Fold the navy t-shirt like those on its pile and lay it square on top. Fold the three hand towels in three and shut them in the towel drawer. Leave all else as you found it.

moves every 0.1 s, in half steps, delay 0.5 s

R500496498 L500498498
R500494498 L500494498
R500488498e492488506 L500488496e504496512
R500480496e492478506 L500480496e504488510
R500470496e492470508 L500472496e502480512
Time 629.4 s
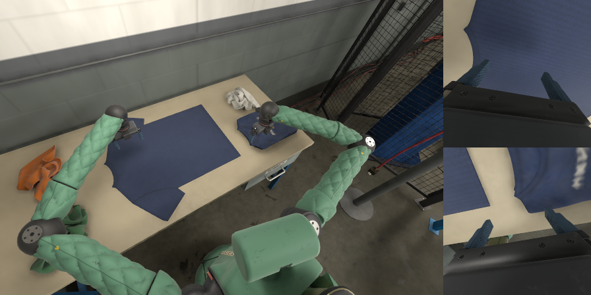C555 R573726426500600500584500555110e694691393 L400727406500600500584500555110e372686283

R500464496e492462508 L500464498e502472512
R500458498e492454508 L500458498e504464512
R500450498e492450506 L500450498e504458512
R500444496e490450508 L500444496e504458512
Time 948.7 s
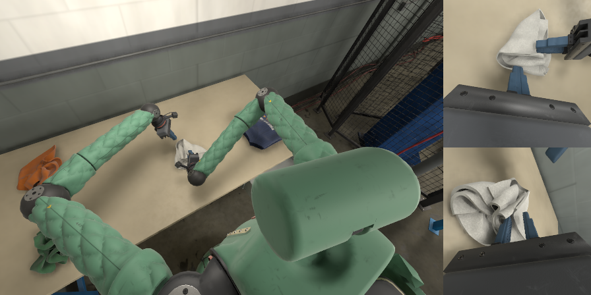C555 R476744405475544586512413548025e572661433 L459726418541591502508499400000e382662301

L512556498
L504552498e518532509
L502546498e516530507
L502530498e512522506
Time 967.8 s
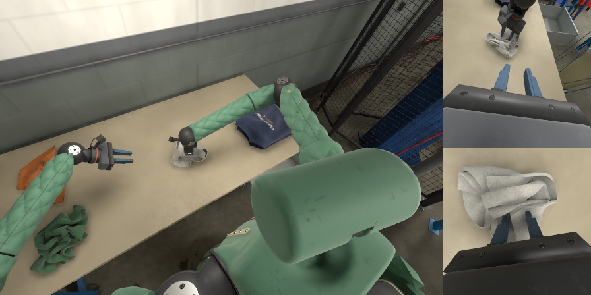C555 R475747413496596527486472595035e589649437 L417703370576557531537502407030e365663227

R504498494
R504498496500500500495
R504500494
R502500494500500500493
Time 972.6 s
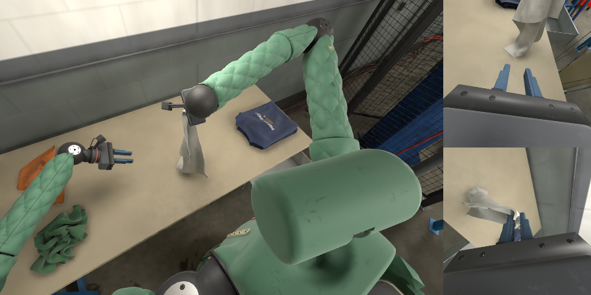C555 R481637384475577559469436570013e593584429 L417703370576557531537502407030e365663227

hold
R504498498
hold
hold
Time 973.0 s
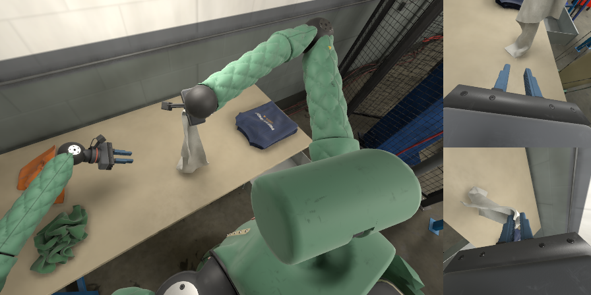C555 R481637384475577559469436570013e593583429 L417703370576557531537502407030e365663227

hold
hold
hold
hold
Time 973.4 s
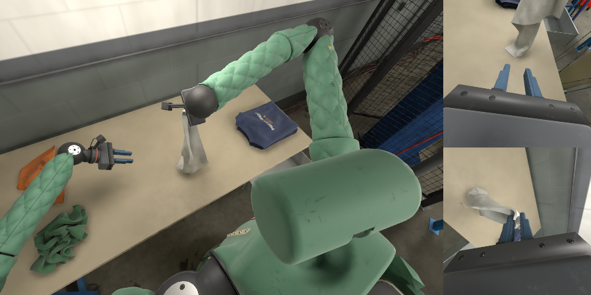C555 R481637384475577559469436570013e593584429 L417703370576557531537502407030e365663227

hold
hold
hold
hold
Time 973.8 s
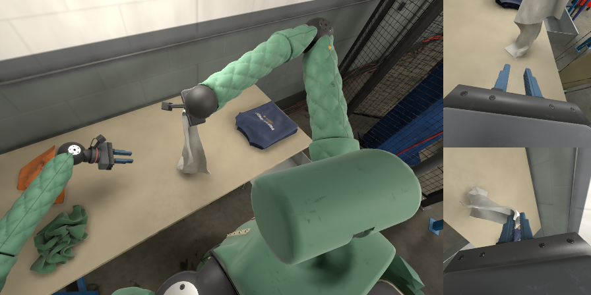C555 R481637384475577559469436570013e593584429 L417703370576557531537502407030e365663227

hold
L504496498
L510492494
L520486487500498498503
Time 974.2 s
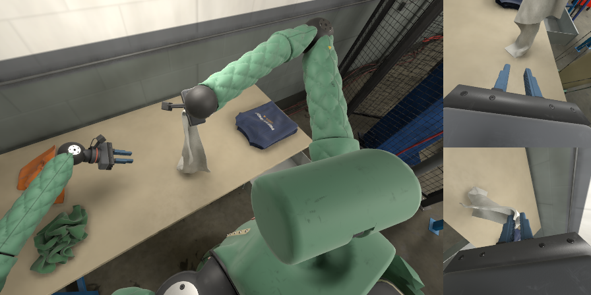C555 R481637384475577559469436570013e593584429 L417703370576557531537502407030e365663227

L537478479502494496500
L553470468502492496500
L571464462502490494500
L585464461502488492505e501490466
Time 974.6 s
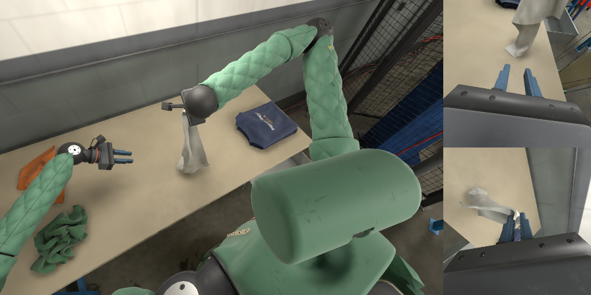C555 R481637384475577559469436570013e593584429 L417702370576557531537502407030e365663227

L593470467504486492500
L595476475504486492500
L595486481504486490500
L596494487504486490500
